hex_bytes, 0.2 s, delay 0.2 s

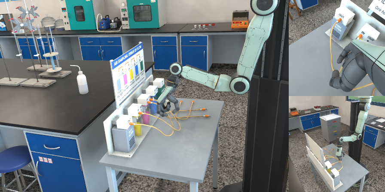R 86 723 1389, 31 91 -26, -94 33 7, 14, tips 22 33 129, 23 79 131, 8 53 89, -13 48 79. Base. Camera 895, -3 39 92, 100 9 0

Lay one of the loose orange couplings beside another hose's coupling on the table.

8387808A88207CB63AE14800800800800800800800800800800800800800800800
